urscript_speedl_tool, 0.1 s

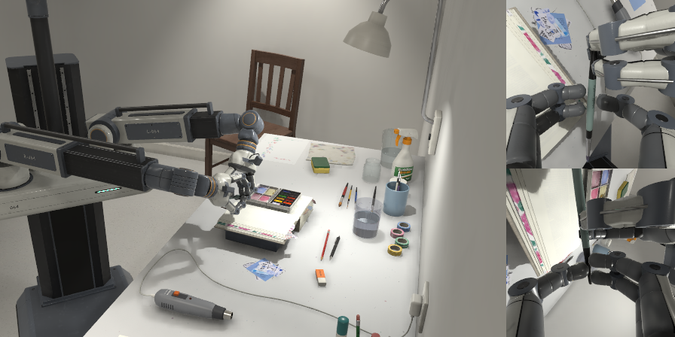R -1 691 1279, 65 46 60, 7 -83 56, 0, tips 0 -11 129, 12 6 130, -12 7 131. L -35 718 1305, -19 77 -61, -79 -49 -37, 12, tips 0 15 129, 12 -13 131, -12 -14 130. Camera 872, 1 43 90, 100 -3 0

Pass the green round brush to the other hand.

speedl(in_tool([0.000, 0.000, 0.000, 0.00, 0.00, 0.00]), a=5) # right
rq_move(255) # right
set_thumb([0.000, 0.000, 0.000]) # right
set_index([0.000, 0.000, 0.000]) # right
set_middle([0.000, 0.000, 0.000]) # right
speedl(in_tool([0.000, 0.000, 0.000, 0.00, 0.00, 0.00]), a=5) # left
rq_move(246) # left
set_thumb([0.000, -0.017, 0.001]) # left
set_index([0.000, 0.014, 0.000]) # left
set_middle([0.000, 0.015, 0.000]) # left
